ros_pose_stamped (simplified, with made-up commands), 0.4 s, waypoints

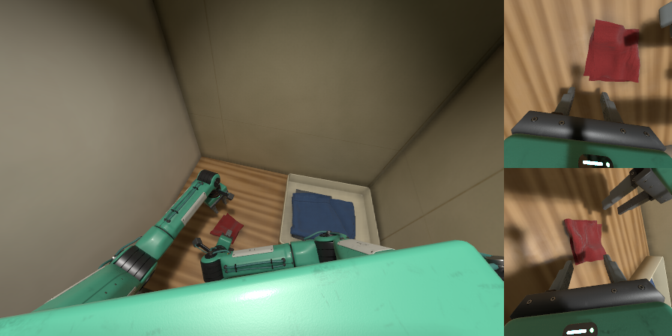R 402 58 82, 63 -16 -76, 62 -48 62, 60. L 567 78 71, -8 -9 -99, -68 73 -1, 50. Base. Head -9 52. Camera 130 -11 906, 61 -9 -79, -15 -99 0
right_pose: {position: {x: 0.4020, y: 0.0580, z: 0.0818}, orientation: {x: 0.822, y: 0.451, z: 0.254, w: 0.237}}
right_gripper: {position: 0.0600}
left_pose: {position: {x: 0.5671, y: 0.0775, z: 0.0714}, orientation: {x: 0.366, y: -0.929, z: 0.026, w: 0.054}}
left_gripper: {position: 0.0499}
base: {forward: 0.0000, left: 0.0000, turn_left: 0.000}
head: {pan: -0.151, tilt: 0.902}

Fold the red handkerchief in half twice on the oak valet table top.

right_pose: {position: {x: 0.4779, y: -0.0065, z: 0.0747}, orientation: {x: 0.873, y: 0.443, z: 0.140, w: 0.152}}
right_gripper: {position: 0.0599}
left_pose: {position: {x: 0.5971, y: 0.0995, z: 0.0769}, orientation: {x: 0.433, y: -0.887, z: 0.071, w: 0.143}}
base: {forward: -0.0001, left: 0.0000, turn_left: 0.000}
head: {pan: -0.149, tilt: 0.905}
